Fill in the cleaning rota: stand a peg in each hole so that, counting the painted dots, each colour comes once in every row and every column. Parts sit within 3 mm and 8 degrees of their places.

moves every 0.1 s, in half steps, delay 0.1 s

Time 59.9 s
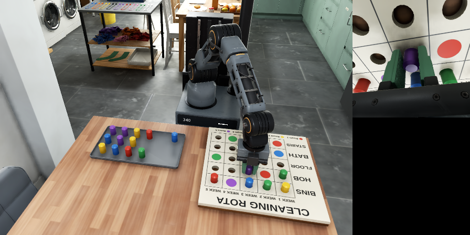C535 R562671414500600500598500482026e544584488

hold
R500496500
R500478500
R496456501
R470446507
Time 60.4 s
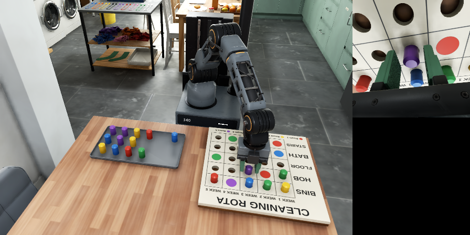C535 R562668414500600500598500482038e544584489

R441446513
R418462520
R406480524
R402492523
R400496524
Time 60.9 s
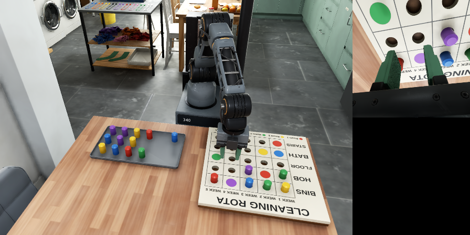C535 R542658419500600499598499482038e536576497

R401500526
R403500525
R402500523
R400500524
R400500524
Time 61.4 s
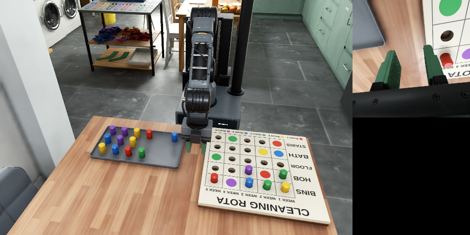C535 R515658426501600500598499482038e527573502

R402500523
R402500523
R400500524
R400500524
R402500523
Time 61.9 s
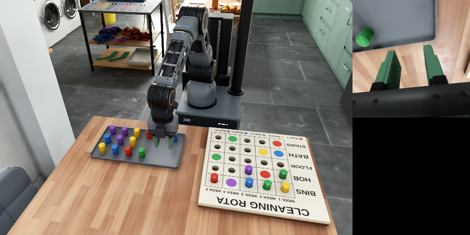C535 R487657433500600499598499482038e517573504

R403502525
R400502524
R400504524
R402510523
R406514522
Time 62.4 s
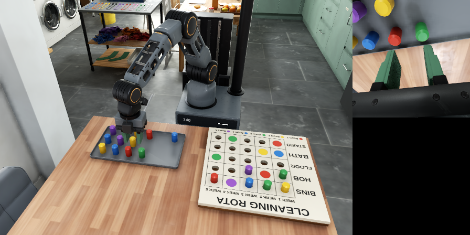C535 R459658440500600500598500482038e506576504

R414520521
R438528517
R463530509
R484518502
hold
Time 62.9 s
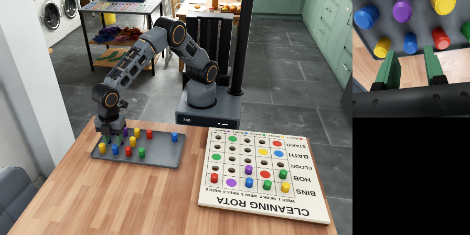C535 R442665445500600500598500482038e496582502

R500500500
hold
R502504499
R503518501
R503534503
R501538504
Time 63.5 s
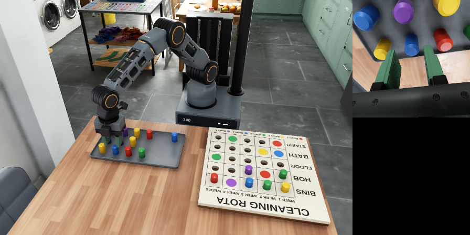C535 R442668445500600500598500482038e495584501

R501534502
R500520500
hold
R502500499
hold
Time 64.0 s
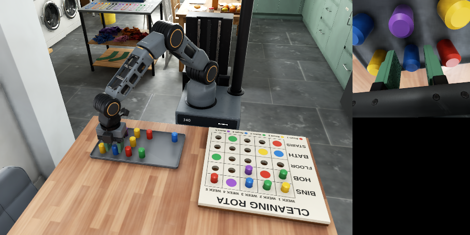C535 R442674445500600500598500482038e494585500

R500500500502500499462
hold
hold
hold
hold
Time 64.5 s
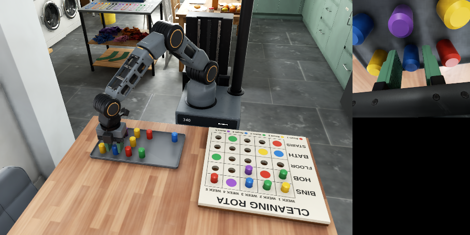C535 R442674445500600500598500482029e494585500

hold
R500496500
R500478500
R502454499
R519434495
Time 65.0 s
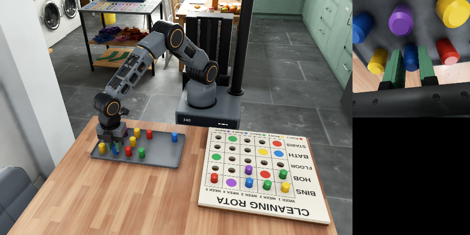C535 R442672445500600500598500482023e494585500

R541428489
R568444481
R587466476
R597484475
R599494474
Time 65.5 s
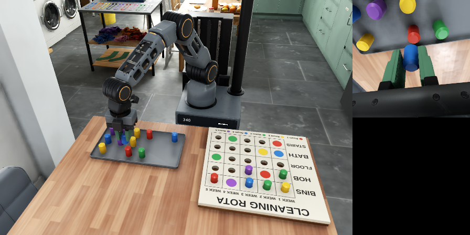C535 R456656441500600500598500482023e504577504

R599498474
R599498474
R599500474
R599500474
R599500474
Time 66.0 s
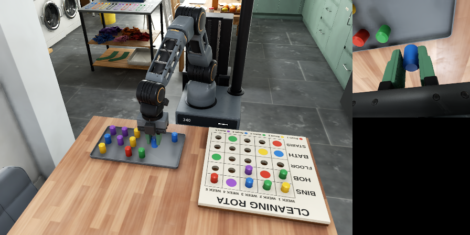C535 R484655434500600500598500482023e515573505

R599500474
R599500474
R599500474
R599500474
R599500474
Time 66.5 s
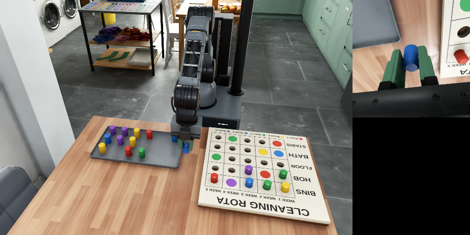C535 R512655426500600501598500482023e525572503

R599502474
R597506475
R593516474
R585524477
R560532484
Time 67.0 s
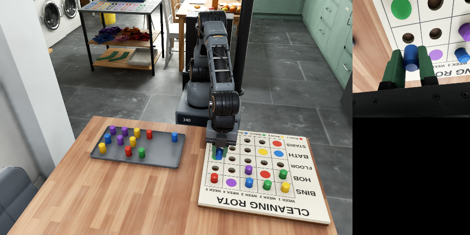C535 R539657419500600501598500482023e534576497

R533534490
R513522495
R504506499498500501500
hold
R498500501
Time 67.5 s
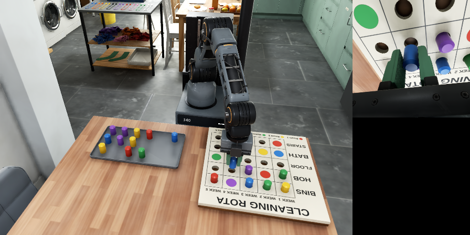C535 R548663417500600500598500482023e538579493

R498502501
R498512501
R498524501
R500526500
R500522500
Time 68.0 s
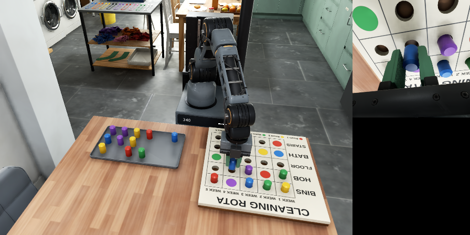C535 R548666417500600500598500482023e538580492

R500520500
R500518500
R500510500
hold
hold
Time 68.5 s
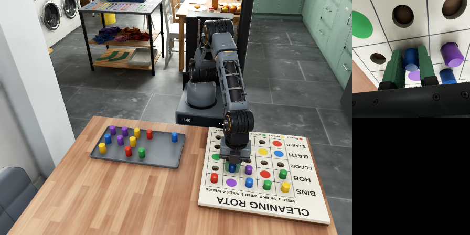C535 R548671417500600500598500482023e538581490

R500500500500500500515
hold
hold
hold
hold
hold
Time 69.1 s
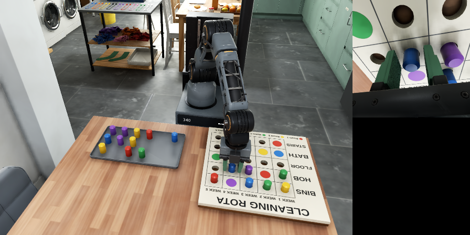C535 R548671417500600500598500482038e538581491

R500486500
R498462501
R479446508
R448446521
R423456533
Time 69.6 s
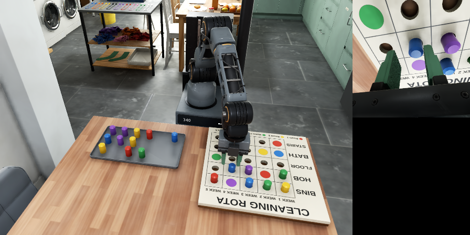C535 R545662418500600500598500482038e537578494

R406474541
R401490543
R399496544
R399498544
R399500544
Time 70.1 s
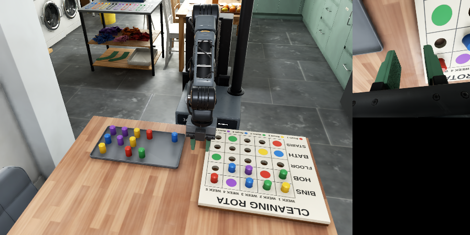C535 R519657429500600500598500482038e528571505

R399500544
R398500542
R398502542
R398502542
R399504544
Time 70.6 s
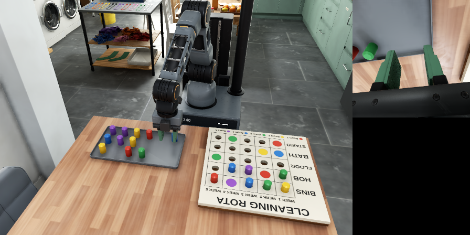C535 R491657442500600500598500482038e520569511

R399506544
R398510542
R402518540
R419526534
R444532523
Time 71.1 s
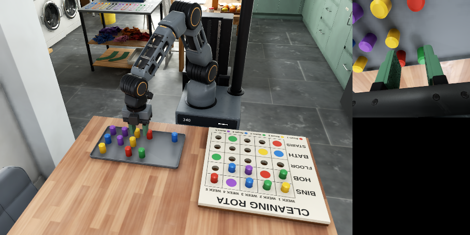C535 R464660454500600500598500482038e510570513

R468528512
hold
hold
hold
R500500500
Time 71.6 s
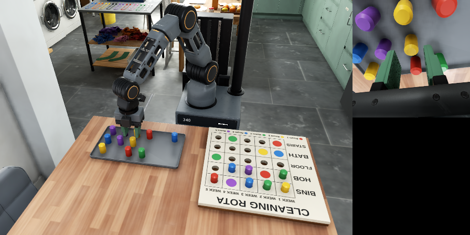C535 R458665456500600500598500482038e506573511

R500504500
R500518500
R497534499
R497540499
R500536500
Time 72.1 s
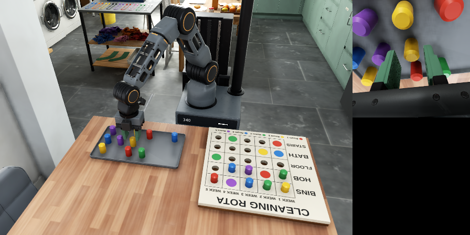C535 R457670456500600500598500482038e505574510

R503520501
hold
hold
hold
R498500501500500500462
hold
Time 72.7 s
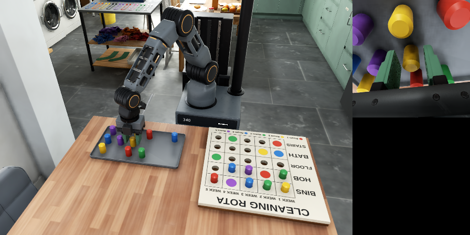C535 R458674456500600500598500482038e503575508

R500500500
hold
hold
hold
R500488500
